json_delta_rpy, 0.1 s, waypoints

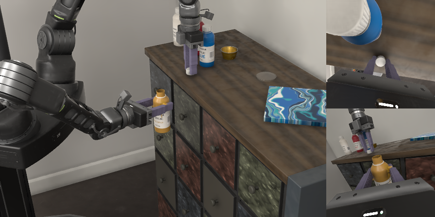R 482 64 -20, 49 86 -13, 87 -50 0, 50. L 530 252 21, 0 0 -100, 60 -80 0, 31. Camera 925 -1314 772, -27 83 -49, 96 28 -4

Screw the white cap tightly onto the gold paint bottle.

{"right": {"position": {"x": 0.2, "y": 0.2, "z": 0.1}, "rotation": {"roll": 0.1, "pitch": -0.3, "yaw": 0.2}, "grip": 0.40}, "left": {"position": {"x": -2.3, "y": -6.0, "z": 15.4}, "rotation": {"roll": 0.0, "pitch": -0.1, "yaw": -0.1}, "grip": 0.23}}
